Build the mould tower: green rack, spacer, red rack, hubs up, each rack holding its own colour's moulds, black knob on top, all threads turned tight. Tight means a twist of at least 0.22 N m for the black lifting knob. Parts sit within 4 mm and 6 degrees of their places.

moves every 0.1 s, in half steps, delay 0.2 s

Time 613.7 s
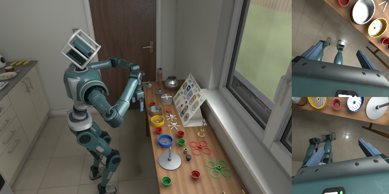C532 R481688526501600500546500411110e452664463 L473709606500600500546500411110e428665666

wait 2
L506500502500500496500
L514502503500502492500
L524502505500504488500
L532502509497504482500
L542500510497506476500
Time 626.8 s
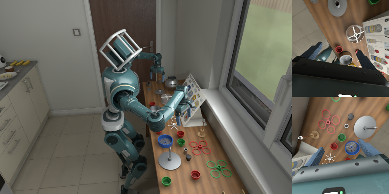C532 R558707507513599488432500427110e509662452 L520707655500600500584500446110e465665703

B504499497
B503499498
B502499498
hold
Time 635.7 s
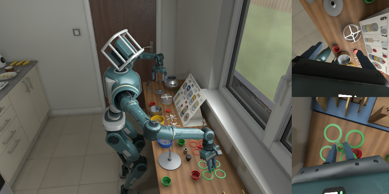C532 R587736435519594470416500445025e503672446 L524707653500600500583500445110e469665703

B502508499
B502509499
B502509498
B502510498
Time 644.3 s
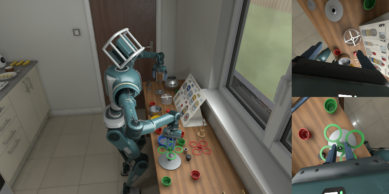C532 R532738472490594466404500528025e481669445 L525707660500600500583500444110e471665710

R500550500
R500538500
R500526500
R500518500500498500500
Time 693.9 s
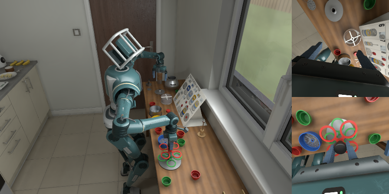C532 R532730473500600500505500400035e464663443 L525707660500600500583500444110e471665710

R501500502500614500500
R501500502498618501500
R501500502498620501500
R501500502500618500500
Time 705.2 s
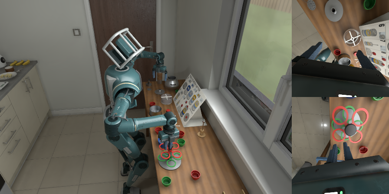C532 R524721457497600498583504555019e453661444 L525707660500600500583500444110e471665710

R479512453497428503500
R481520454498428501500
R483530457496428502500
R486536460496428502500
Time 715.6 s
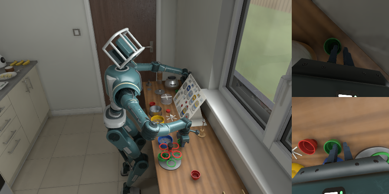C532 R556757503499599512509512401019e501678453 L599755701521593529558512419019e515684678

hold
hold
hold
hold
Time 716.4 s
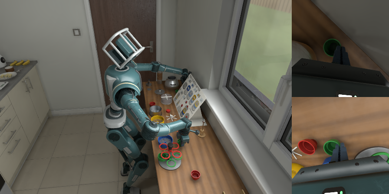C532 R556756503499599512509512401003e501678453 L599753701521593529558512420003e514684679

R501428502 L498402501
R504422500 L494390501
R509424500 L484390498
R516440502 L463396495
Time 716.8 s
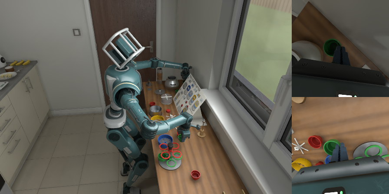C532 R557742503499599512509512401003e499674451 L598735701522593529558512419003e512674685

R519462503 L440412494
R514480502 L418428493
R505494502 L404448491
L394466489
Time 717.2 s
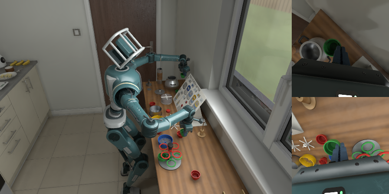C532 R560733503499599512509512401003e501672452 L587715700522593530558512419003e500666696

L394480489
L413492491
L438498493
L467500495
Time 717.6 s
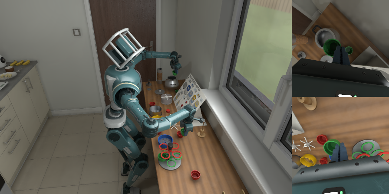C532 R560733503499599512509512401003e501672452 L565710698522593530558512419003e483665706

hold
hold
hold
hold
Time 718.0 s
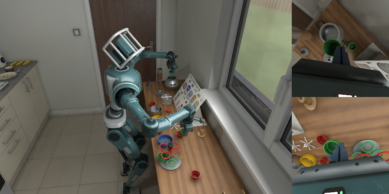C532 R560733503499599512509512401003e501672452 L562710697521593529558512419003e480665707

hold
B500498500
B500494500
B499489500
B499484500
B499480499
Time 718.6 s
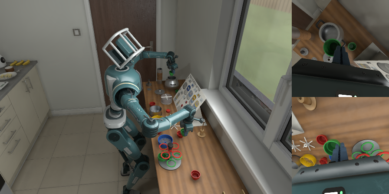C532 R560733502499599511509511401003e501672450 L562710696521593529558512419003e480665705

B499476499
B499472499
B499469500
B499467500
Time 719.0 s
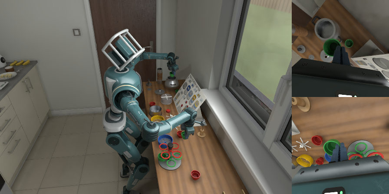C532 R561733493499599512509512401003e501672440 L563710687521593529558512419003e481665695

B498465499
B498463499
B498462499
B498460499
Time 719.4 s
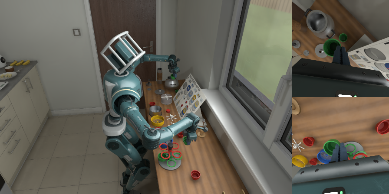C532 R561733477499599512509512401003e502672426 L564710671521593529558512419003e482665681

B498460499
B498460499
B498462499
B499464499
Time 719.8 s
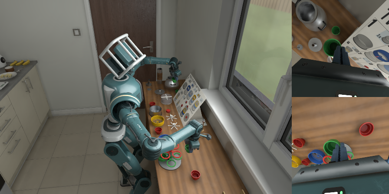C532 R562733462499599512509512401003e502672409 L565710656521593529557512419003e483665664

B499466500
B499468500
B498471499
B498474499
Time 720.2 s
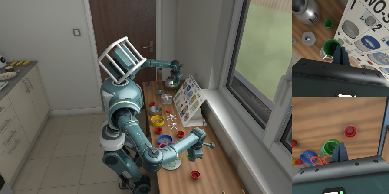C532 R563733447499599512509512401003e503672395 L566710641521593529557512419003e484665650

B499479499
B500482500
B500487500
B499491500
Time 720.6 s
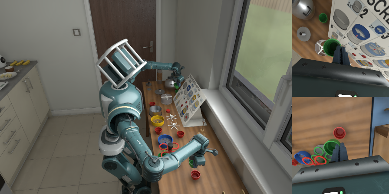C532 R563733436499599512508512401003e503672385 L567710630521593529557512419003e485665640

hold
hold
hold
hold
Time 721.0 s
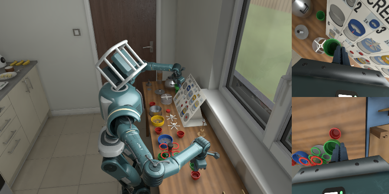C532 R563733433499599512508512401003e503672383 L567710627521593529557512419003e485665638

hold
L493504481500488500500
L486512460500476500500
L479518435500458500500
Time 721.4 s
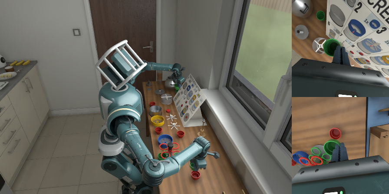C532 R563733433499599512508512401003e503672383 L567710627521593529558512419003e485665638

L472522420500442500500
L469524413500434500500
L468524411498432501500
L467524410498432501500e560502463
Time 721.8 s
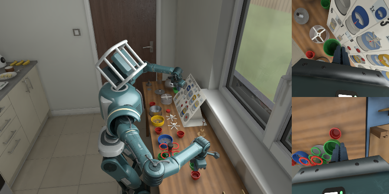C532 R563733433499599512508512401003e503672383 L562714613510593535581512442003e494667634

Re500500500 L468524407498432501500e558484460
Re500502500 L468522407500432500500e556470459
L466522408500430500500e552468456
L466522408500432500500e548478456
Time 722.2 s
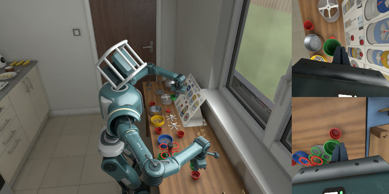C532 R563733433499599512508512401003e503672383 L555719594493593535598513487003e506664626

L467522405498430501500e542496458
L467522405498430501500e537508461
L467522405500430500500e532518465
L467522405500432500500e530520464
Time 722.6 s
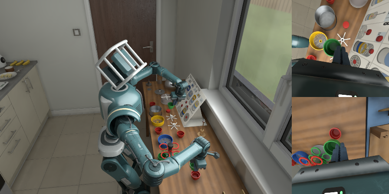C532 R563733433499599512508512401003e503673383 L547724572474593525590514540003e515662617

L469522404500432500500
L469524404500430500500
L471520403500430500500
L471520403500432500500
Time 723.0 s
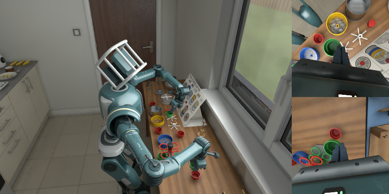C532 R563733433499599512508512401003e503673383 L541728555466593513565514574003e520667610

L472520403500432500500
L473520404500432500500e514528474
L473520404500430500500
L474518402500430500500
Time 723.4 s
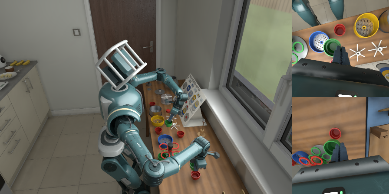C532 R563733433499599512508512401003e503673383 L535733535463593496523513596003e524671604

L476514401500432500500
L475514404500434500500
L478514409500440500500
L485522434500460500500
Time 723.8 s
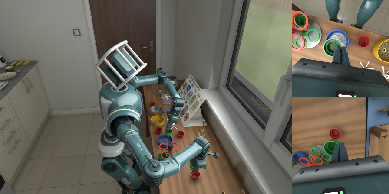C532 R563733433499599512508512401003e503673383 L529737512471593478469513594003e527675597

L490530460500478500500
L498522486
L500508496
hold
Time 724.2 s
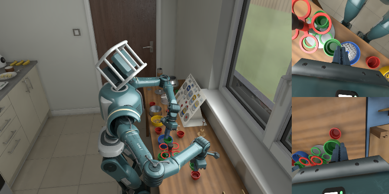C532 R563733433499599512508512401003e503673383 L526741502476593472451513586003e529678591

hold
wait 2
L499502483
L497506466
L499508454
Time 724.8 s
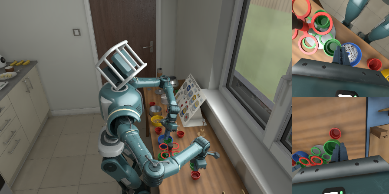C532 R563733433499599512508512401003e503673383 L526742502476593472451513586003e530678590

L501508455
L503510463
L502514477
L502520490
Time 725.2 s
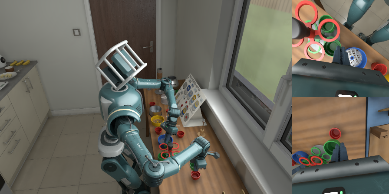C532 R563733433499599512508512401003e503673383 L526743492475593473451512586003e532680581

L501524497
L499526498
L500524500500500500510
L500514500
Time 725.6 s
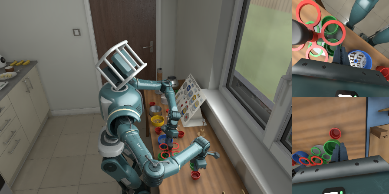C532 R563733433499599512508512401003e503673383 L527748491475593472451513586003e532683580

hold
hold
hold
hold
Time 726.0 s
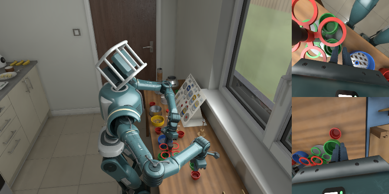C532 R563733433499599512508512401003e503673383 L527750491475593473451513586013e531684579

R485500505 L504480509
R466500512 L511464524500504500500
R443502520 L512462559501514502500
R429504527 L508472589501524502506
R418508532 L507484609503534503500
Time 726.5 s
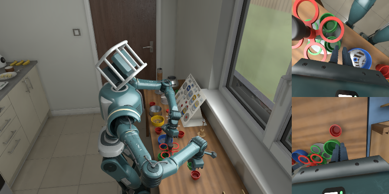C532 R555733436500599512508512401003e499673381 L528744499473593475457512589013e531681584

R413514531501502502500 L505490616505540502500
R420528526 L506494618505542502500
R433540522 L504496619504542500500
R460544514 L505496619504542500500
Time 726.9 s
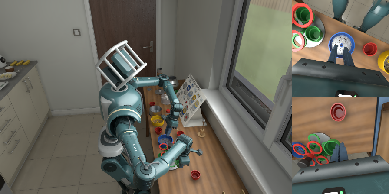C532 R538738442499599512507512401003e492672378 L530742523467593485483509598019e526677600

R485538505 L505498616505540502500
R496526502 L506500618505542502500e463480554
L506500618504542500500e461476553
L506498618504542498500
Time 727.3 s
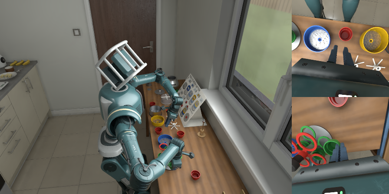C532 R534744443499599512508512401003e491673378 L531741544464593497509507599019e518674613

L506500618505542497500
R502498499 L508500617505542497500
L509500619506542499500
L507500620504542500500
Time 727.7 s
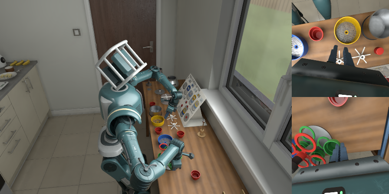C532 R535744443499599512508512401003e491673378 L533741572467594511541503591019e509670623

L508500617504542498500
L510500617503542497500
L511500618505542496500e440484537
L513500618505542496500
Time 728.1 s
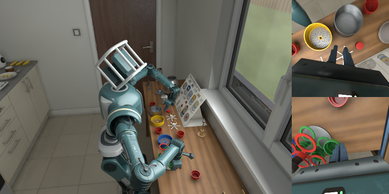C532 R535744443499599512507512401003e491673378 L534741597474594522566501575019e497668632

L514500615503542497500
L515502614503542497500
L518500615503542497500
L523500613503542497500
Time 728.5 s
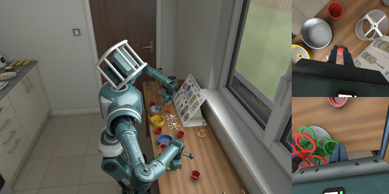C532 R535744443499599512507512401003e491673378 L538742621485594530585497552019e485667638

L527500611503542497500
L532500611502542495500
L534500612502542495500
L542500609502542495500
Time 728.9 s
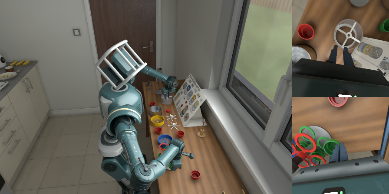C532 R535744443499599512507512401003e491673378 L544742644497594534597493525019e476667641

L549500605500542496500
L559500598500542496500e522498496
L563502594500542496500e537498489
L565506593500540496500
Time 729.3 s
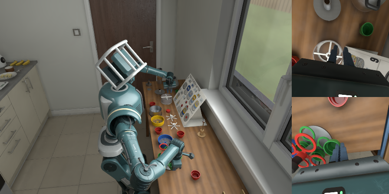C532 R535744443499599512508512401003e491673378 L554742666510594533599490496019e476667641

L561514584500534496500
L546526562500524496500
L530534537500514496500
L515524513
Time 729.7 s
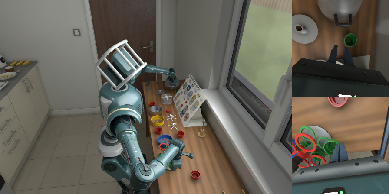C532 R535744443499599512507512401003e491673378 L564744681519593530596488477019e487670637

L505510502
L502500499500500500500
hold
hold
hold
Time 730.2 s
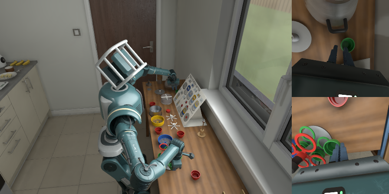C532 R535744443499599512507512401003e491673378 L566747683521593530596487474019e490672636

R499500518 L509514505
R499500536 L516526510
R499502549 L517536512
R496504548 L510534513
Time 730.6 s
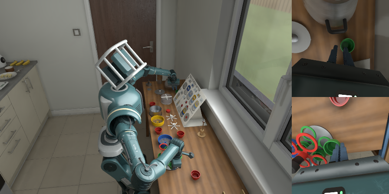C532 R534744448499599512507512401003e494674379 L568751684521593530596487474019e493674634

R495508537 L504522509
R498514525
R499520512e514504507
R499524503
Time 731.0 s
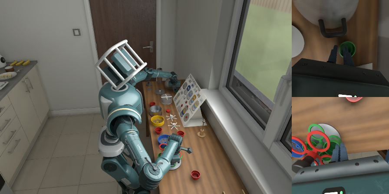C532 R534746455499599512507512401003e501678382 L569755685521593530596487474019e498679630

R500524500
R500524500
R500516500
R500506500
